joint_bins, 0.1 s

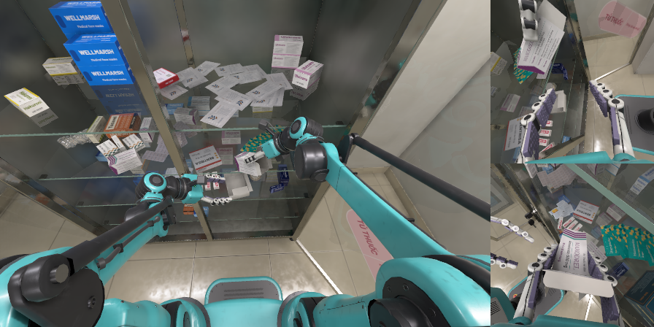R joints 0 1 117 31 68 137, 525 -57 183, 37 48 -80, 64 -76 -15, 57. L joints 11 4 143 50 80 88, 430 60 114, 32 -71 -63, -94 -30 -14, 70. Torso joints 171. Camera 49 -3 737, 63 -3 -78, -4 -100 0

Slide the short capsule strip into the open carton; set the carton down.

128 132 117 115 140 144 120 119 142 135 125 121 135 152 128
